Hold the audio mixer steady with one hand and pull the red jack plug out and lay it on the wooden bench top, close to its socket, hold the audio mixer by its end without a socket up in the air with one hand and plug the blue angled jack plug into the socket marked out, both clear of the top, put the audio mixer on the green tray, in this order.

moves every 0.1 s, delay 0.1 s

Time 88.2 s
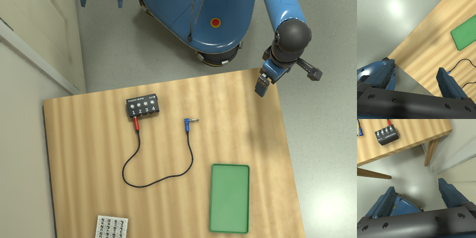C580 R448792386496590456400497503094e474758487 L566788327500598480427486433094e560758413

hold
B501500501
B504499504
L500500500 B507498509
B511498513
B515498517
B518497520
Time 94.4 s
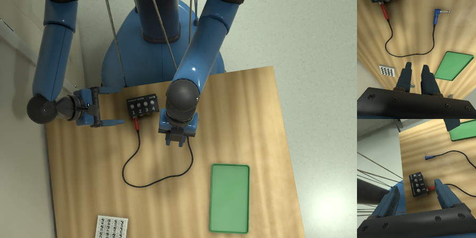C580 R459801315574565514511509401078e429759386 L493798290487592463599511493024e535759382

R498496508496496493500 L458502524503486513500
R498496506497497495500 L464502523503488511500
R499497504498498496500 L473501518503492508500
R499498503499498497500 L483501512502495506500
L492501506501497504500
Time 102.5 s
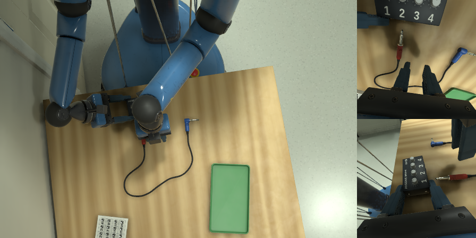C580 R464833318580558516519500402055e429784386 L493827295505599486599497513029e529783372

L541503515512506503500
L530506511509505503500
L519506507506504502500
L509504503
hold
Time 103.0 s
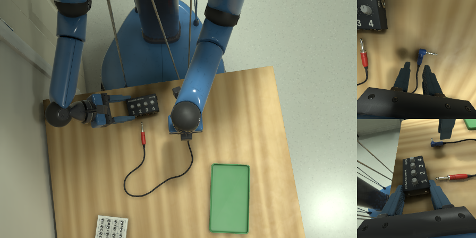C580 R464833318580558516519500402055e429784386 L507830300499600500600501504029e533783375

L500500500
hold
L500501500
L501505500
L501510501500499500500
L501514501
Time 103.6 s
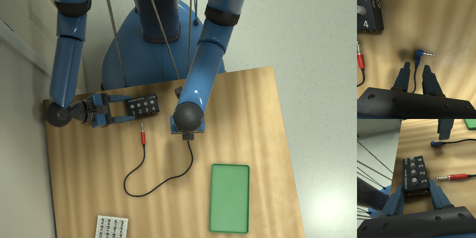C580 R464833318580558516519500402055e429784386 L508831300500600500600500504029e533783375

L500516501500499500500
L500513500
L500509500
hold
L500501500
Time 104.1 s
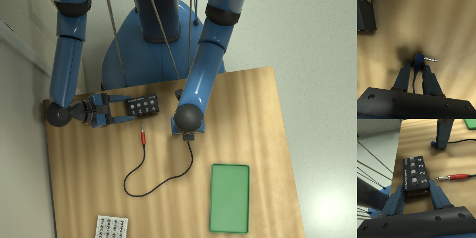C580 R464833318580558516519500402055e429784386 L508838301500600500600500505029e534783376

L500500500500500500470
hold
hold
hold
hold
hold
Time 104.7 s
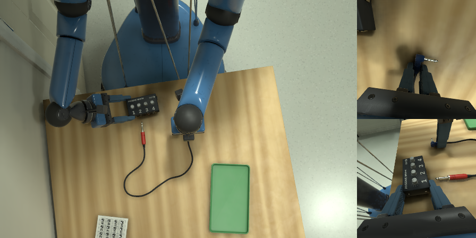C580 R464833318580558516519500402055e429784386 L508838301500600500600500505012e534783376

hold
hold
R501494499 L501492500500502499500
R502488497 L503484501499505498500
R505482492499499499500 L507483502497515495500
R508478486497498499500 L511485503495526491500
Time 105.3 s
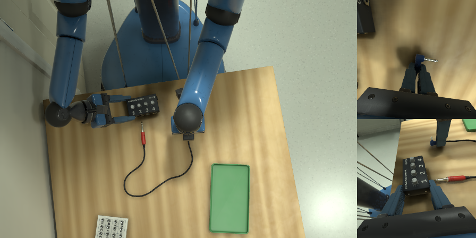C580 R465829316580558516520500402055e429784385 L509833301504600497600496494011e534783377

R512477479493495498500 L512488503495532487500
R515477474490493497500 L511491503495534485500
R517478472488491497500 L510493501496535485500
R518479471486490497500 L510494500497535484500
R518481470485489496500 L509494500498535483500
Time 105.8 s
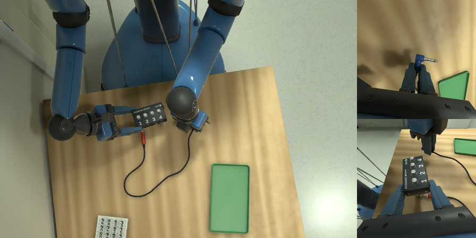C580 R472818303580558516532483407055e428783372 L515828302521596481576472441011e537784385

R518483469484488496500 L508494500498535482500
R519483469484488496500 L507495499499534480500
R520483469483488496500 L506495499500533479500
R520484469483487495500 L506495498501532479500
R520485469483487495500 L505495496501532478500
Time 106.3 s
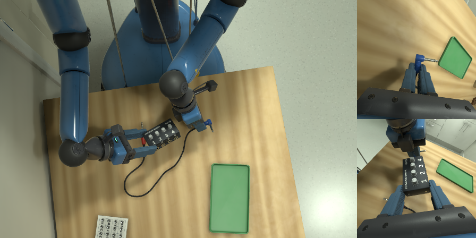C580 R482808286579558517550453427055e431779353 L519825301536584460510454412011e542783392

R521486470482487495500 L502494495501531477500
R521487471483487495500 L500494494502530476500
R519489475485489495500 L497493491502527476500
R516491481487491495500 L495493489502522479500
R513494488491493497500 L492494488501514486500
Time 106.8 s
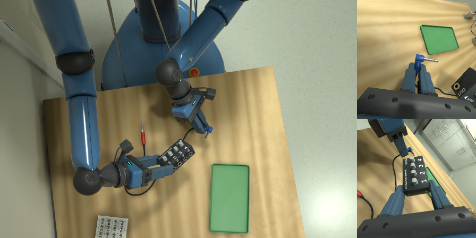C580 R493802270580557518559430459055e435771338 L519822297542567439443468425011e545783394

R509497494494496498500 L491495489500507493500
R505498498497498499500 L494496493500503497500
hold
L500500501
hold
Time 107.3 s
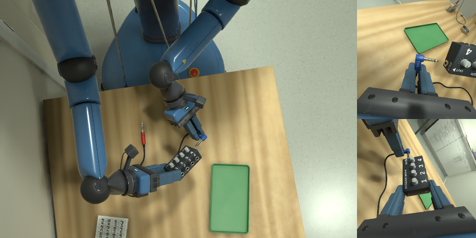C580 R497801267580557518560426469055e436770335 L516820293542563435432474431011e543783392

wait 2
R500500501 L499499500
R502500503 L497499498500501501500
R503500504500500499500 L496499497
R503500504 L496498497
R503501504 L496498497
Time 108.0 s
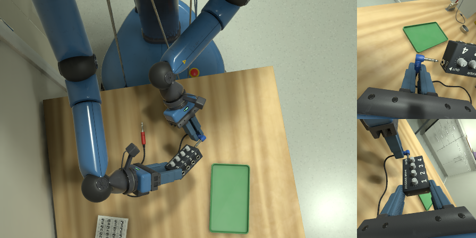C580 R498801268580557518559426469055e437771337 L514820292541564435432474431011e542783391

R503501504 L497498497499501500500
R503500504501500499500 L497498497
R503500504 L496498497499501500500
R503500504501499499500 L495498497500502500500
R504500505 L495497496500502500500
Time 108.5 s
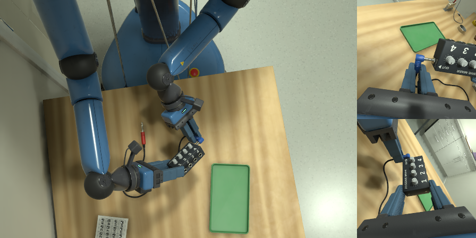C580 R499802270580557518559426469055e437771338 L513819291541563434432473432011e541783390

R505500505 L495497496
R506501506 L494497495
R506501507 L493497494499502500500
R507502509 L492496493
R508503509 L492494493498504500500
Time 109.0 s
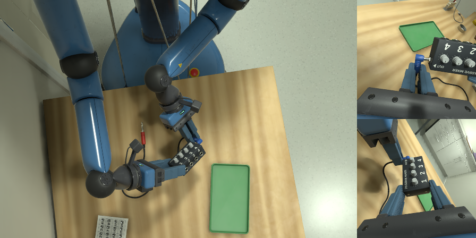C580 R500802271580556518559426469055e437772339 L512819290541564435432474432012e540784388

R507503507502499499500
R504502504 L496496497499502500500
R502502503501500499500 L498497498500501500500
R501502501500501500500 L500498500500500500500
R499501499 L502499502500499500500
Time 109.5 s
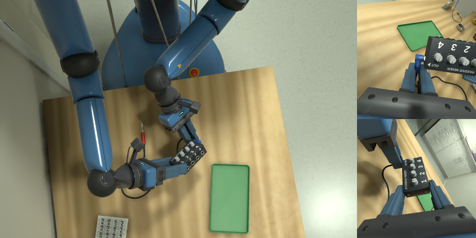C580 R501802271581556518559426468055e437772339 L511819289540564435432474432012e540784388

hold
hold
hold
R499499499500500500500 L500500501500500500518
R499499500500500499500 L499499501
R500499500500500499500 L496495505
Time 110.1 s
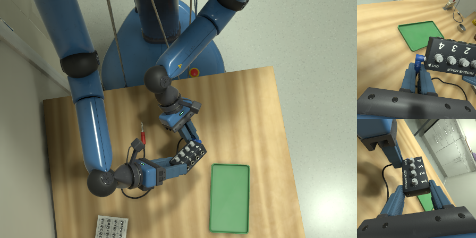C580 R501802271581555519558426468055e437772339 L512819290541564435432473432011e540784388

R500499500 L493490510499501500500
L488483515497503502500
R502499501 L485479518495506503500
R509499498502502500500 L486479514493510504500
R517500494505505500500 L489481508491512506500
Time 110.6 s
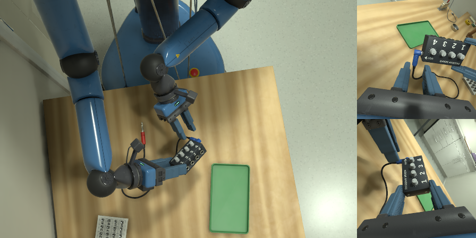C580 R502802271581555518558426466055e438771338 L505810297531561427427466440029e546783393

R522502490511510501500 L493484505493509505500
R524505489516516502500 L496487503495506503500
R523506489519519502500
R520506491521520501500 L499498500
R517507492521520501500
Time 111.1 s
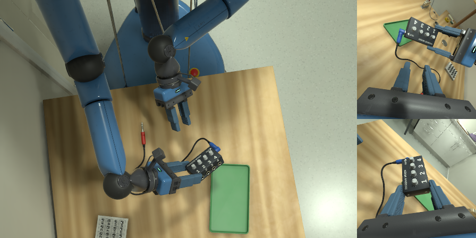C580 R515805265584553510544443430055e443769335 L503804298520556420424457451029e551782397

R516509493521520502500
R516510492521520502500
R516511492521520502500
R515513493520520502500
R514517493520520501500
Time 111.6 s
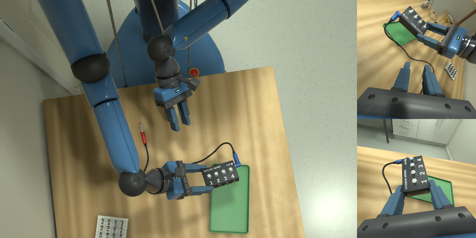C580 R524812260584554499512479403055e447768335 L503804298521556420424457451029e551782397

R515523493518518501500
R514527493514515501500
R510524496507509500500
R505518498502503500500
R502509500
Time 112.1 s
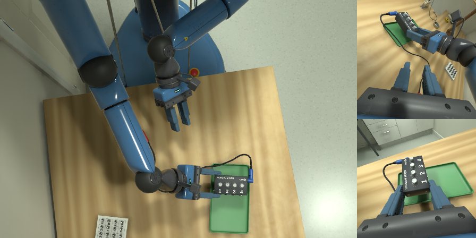C580 R530824257583556492490500401055e452763330 L503804298521556420424457451029e551782397

hold
R499499501
hold
R500500500
R501503500500499501500
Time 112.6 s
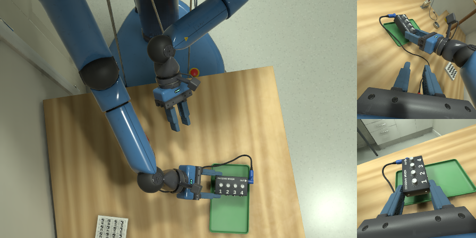C580 R530826257582556492490500400055e452762329 L503804298521556420424457451029e551782397

R501506500499497502500
R501510500499497502500
R501512499
R500509499500500501500
R499505500
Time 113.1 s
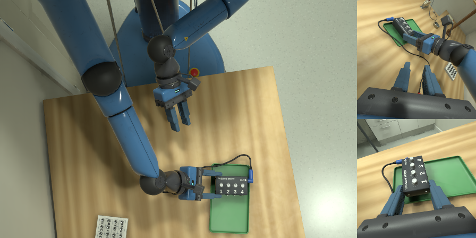C580 R531831257581559494493499400055e455755323 L503804298521556420424457451029e551782397

hold
hold
R500500501500500500521
hold
hold
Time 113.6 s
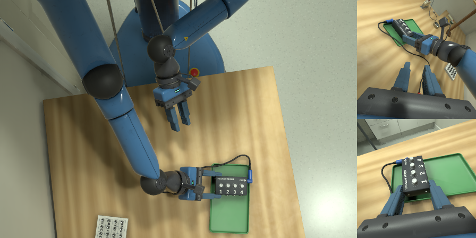C580 R531832257580559494493499400061e456754322 L503804298521556420424457451029e551782397

hold
hold
hold
R499499500
R496493500
R492485500
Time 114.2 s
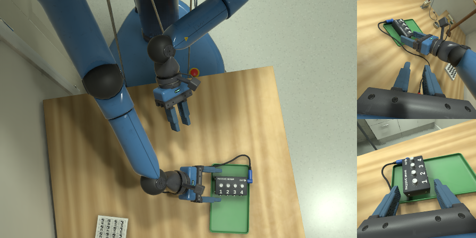C580 R530831257580559494493499400076e455757324 L503804298520556420424457451029e551782397

R488476501
R484468501
R483465501
R484465501
R488473501
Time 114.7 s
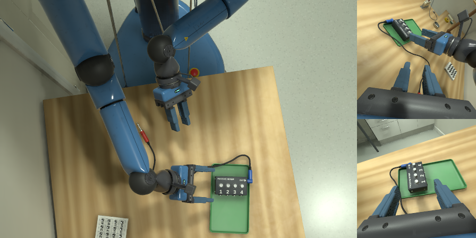C580 R522814257580559494493499400076e447768335 L503804298520556420424457451029e551782397

R493482500
R497490500
hold
hold
hold
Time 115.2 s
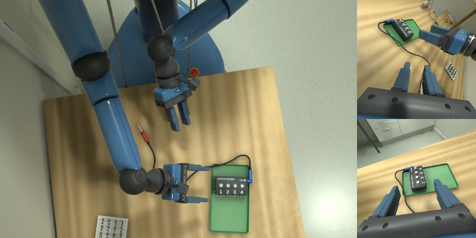C580 R520809258580559494493499400076e445769336 L503804298521556420424457451029e551782397

hold
hold
hold
hold
hold
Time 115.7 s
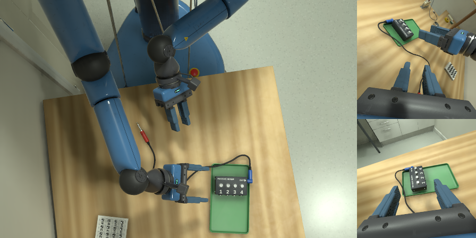C580 R520809258580559494493499400076e445769336 L503804298521556420424457451029e551782397

hold
hold
hold
hold
hold
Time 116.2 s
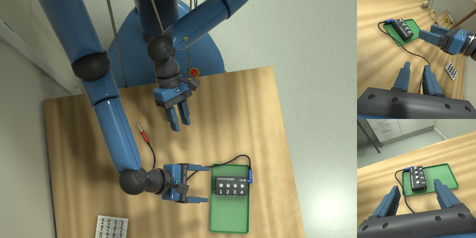C580 R520809258580559494493499400076e445769336 L503804298521556420424457451029e551782397

done
